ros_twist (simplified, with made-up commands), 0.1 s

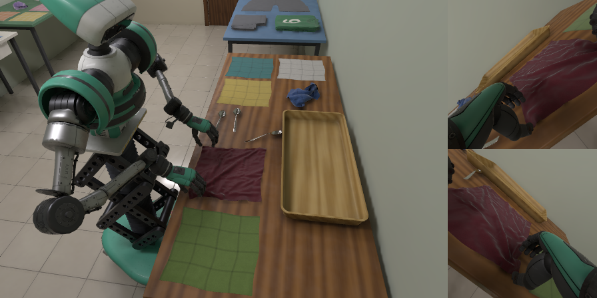R 315 -133 815, 19 2 -98, 98 10 19, 46, tips 15 17 124, 21 77 125, 4 78 125, -13 78 122, -28 80 110. L 314 132 816, 19 -1 -98, -98 10 -19, 47, tips 15 -16 124, 21 -78 125, 4 -78 125, -13 -78 122, -28 -80 109. Base. Camera 575 -858 1680, -14 74 -66, 99 15 -3

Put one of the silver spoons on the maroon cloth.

right_twist: {linear: {x: -0.011, y: -0.003, z: 0.040}, angular: {x: 0.00, y: 0.00, z: 0.00}}
right_gripper: {position: 0.050}
right_thumb: {thumb_x: -0.001, thumb_y: -0.014, thumb_z: 0.000}
right_index: {index_x: 0.000, index_y: 0.000, index_z: 0.000}
right_middle: {middle_x: 0.000, middle_y: 0.000, middle_z: 0.000}
right_ring: {ring_x: 0.000, ring_y: 0.015, ring_z: 0.000}
right_little: {little_x: 0.000, little_y: 0.000, little_z: 0.000}
left_twist: {linear: {x: -0.011, y: 0.000, z: 0.041}, angular: {x: 0.00, y: 0.00, z: 0.00}}
left_gripper: {position: 0.050}
left_thumb: {thumb_x: 0.000, thumb_y: 0.000, thumb_z: 0.000}
left_index: {index_x: 0.000, index_y: 0.000, index_z: 0.000}
left_middle: {middle_x: 0.000, middle_y: 0.000, middle_z: 0.000}
left_ring: {ring_x: 0.000, ring_y: 0.000, ring_z: 0.000}
left_little: {little_x: 0.000, little_y: 0.000, little_z: 0.000}
cmd_vel: {linear: {x: 0.000, y: 0.000}, angular: {z: 0.00}}
